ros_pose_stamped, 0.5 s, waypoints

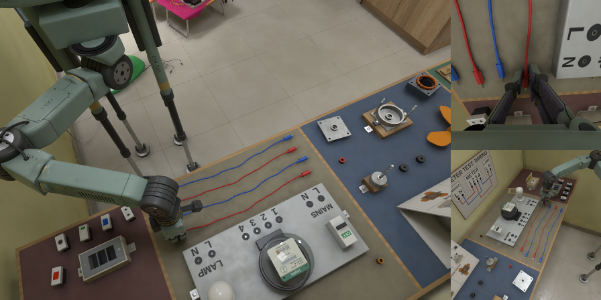R 716 54 31, 5 -5 -100, 100 7 5, 13. Base. Camera 958 147 836, -49 13 -86, 33 94 -4
pose: {position: {x: 0.7158, y: 0.0543, z: 0.0312}, orientation: {x: 0.682, y: 0.730, z: -0.002, w: 0.036}}
gripper: {position: 0.0125}
base: {forward: 0.0000, left: 0.0000, turn_left: 0.000}

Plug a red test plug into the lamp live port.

pose: {position: {x: 0.7247, y: 0.0776, z: 0.0708}, orientation: {x: 0.793, y: 0.569, z: 0.210, w: 0.063}}
gripper: {position: 0.0000}
base: {forward: 0.0001, left: 0.0001, turn_left: 0.000}
